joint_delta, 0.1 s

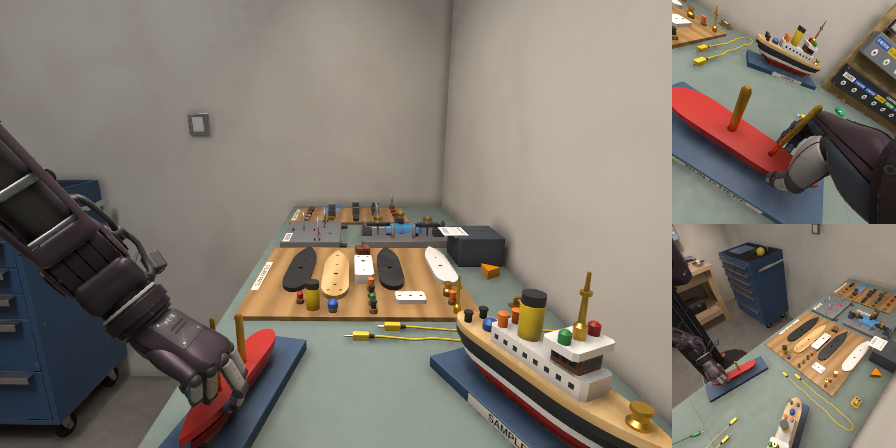R joints 34 93 -92 99 10 -37 141, 291 -550 58, 16 6 -99, 40 -92 1, 32, tips 12 15 104, 20 61 105, 5 59 105, -9 36 47, -18 35 42. Torso joints 804. Base. Camera 76 -892 357, 76 59 -26, 61 -79 -1

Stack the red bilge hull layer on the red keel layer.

R493490486486447517566485t503526493i499488497m500488496r500499501l500500500 B500500500
